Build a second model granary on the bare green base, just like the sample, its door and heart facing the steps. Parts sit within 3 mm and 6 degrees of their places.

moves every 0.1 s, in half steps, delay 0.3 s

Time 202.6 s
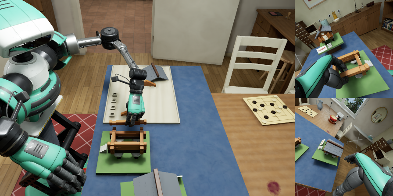C539 R451627323500600501599500488096t515488623i521606624m504606625r487607622l472604602e368639321 L483690426477597495486501599011t514467624i524442626m506440625r490457556l478458551e456638526

Lt502489497i499506498m500505498
hold
hold
hold
L498502500498500500500
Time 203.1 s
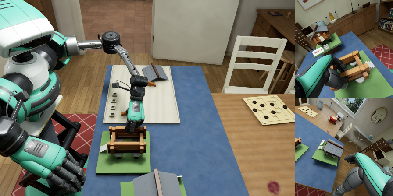C539 R451627324500600501599500488096t515488623i521606624m504606625r487607622l472604602e368639321 L484693424478597496488502599012t514467624i524442626m506440625r490457556l478458551e456640525

L498504500
L498508500
L500512500
L500514500
L500512500
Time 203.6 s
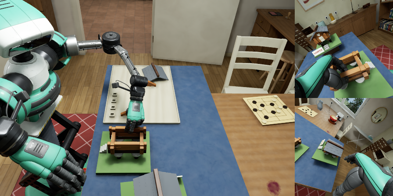C539 R451627323500600501599500488096t515488623i521606624m504606625r487607622l472604602e368639321 L483694424478597495488502599012t514467624i524442626m507440625r490457556l478458551e456640525

L500510500
L500508500
hold
hold
hold
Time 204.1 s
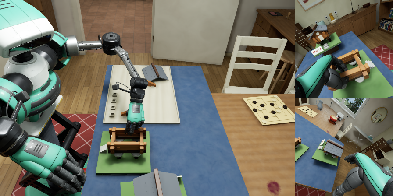C539 R451627323500600501599500488096t515488623i521606624m504606625r487607622l472604602e368639321 L483696424478597495488502599012t514467624i524442626m507440625r490457556l478458551e456642525

L498504500t501494498i499503499m500502499
Lt500499500i500500501m500501500
Lt500501500i500499500m500499500
L500502500t500502500i500498500m500498500
L500500500t500502500i500498499m500497500
L500496500t500503500i500497500m500497500e500486502
L500486500t501505500i500493500m500495500r500501504l501502502
L501472504t501504500l501502503
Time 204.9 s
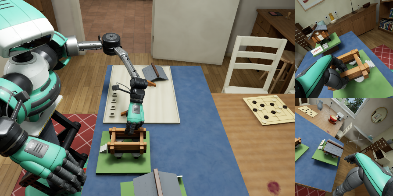C539 R451627323500600501599500488096t515488623i521606624m504606625r487607622l472604602e368639321 L483697424478597495488502599015t514469624i524440626m507438625r490457556l478458551e456642525

L500444516500500498500t501502500r500502507l501502506
L500430539501500496500m499499500
L498452575502500491500r500500503l500501503e471466565
L499488610503500487500r500500502l500500502e455478590
L500518624504498484500r500500502l500500502
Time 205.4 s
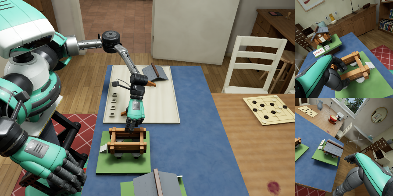C539 R451627323500600501599500488096t515488623i521606624m504606625r487607622l472604602e368639321 L484690425478597495488502599026t515474624i524433626m507433625r490458560l479460554e456638527

L500538624505500486500
L499552620505500486500
L500562614503500487500r500501501
L500568599503500489500e442516556
L500572582504500491500e456512538
